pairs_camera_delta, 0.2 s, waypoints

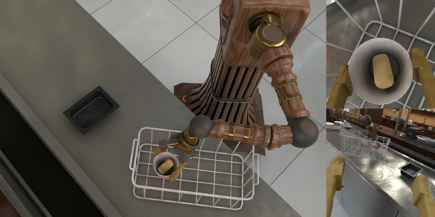R 33 -514 1386, -5 92 -39, -100 -3 6, 100. L 8 186 1229, -50 63 60, -53 -77 37, 84. Camera 1291, 4 -45 -89

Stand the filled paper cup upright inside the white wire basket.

R: position x=+0 y=+0 z=+0 rotation rx=+0.0 ry=+0.0 rz=+0.1 | L: position x=-1 y=+16 z=+33 rotation rx=+0.1 ry=+0.0 rz=+0.1 grip=-1
